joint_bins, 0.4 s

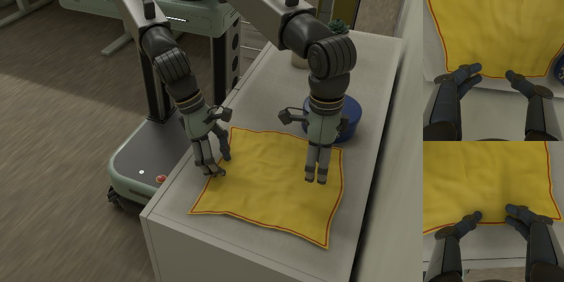R joints -50 82 273 17 -59 40, 511 465 820, 6 46 -89, 99 4 9, 40, tips 0 -29 146, 12 28 147, -12 28 147. L joints 48 89 231 -2 -84 -43, 493 673 876, 2 9 -100, -100 -8 -3, 41, tips 0 30 145, 12 -28 147, -12 -28 147. Torso joints 623. Camera 1056 714 1438, -66 -33 -68, -42 91 -3

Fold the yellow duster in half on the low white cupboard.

130 131 128 111 104 131 89 128 128 128 128 128 128 128 128 128 128 128 128 128 128 128 83 128 128 128 128 128 128 128 128 128 128
